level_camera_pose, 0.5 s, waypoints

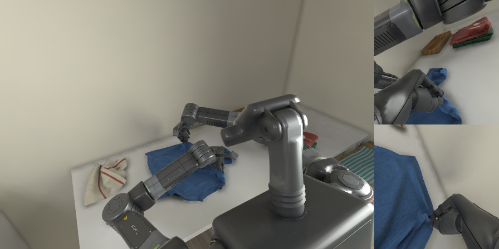R -39 628 887, 28 95 16, -76 12 64, 0, tips 16 41 125, 23 53 126, 3 47 126, -13 47 122, -28 49 109. L 111 614 671, 22 97 12, -27 18 -95, 0, tips 15 -36 125, 21 -50 126, 7 -50 126, -12 -47 122, -28 -49 109. Base. Camera 675, -2 51 86, 100 5 0
R490657472528595516424512564000t500500500i500500500m500500500r500500500l500500500 L528654418522597512473518405000t500500500i500500500m500500500r500500500l500500500 B500500500

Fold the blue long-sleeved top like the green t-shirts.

R484659468545586525429517568000t504538480i496478490m502489494l500501500 L520656413540589522472534410000t505459479i498523489m497511494
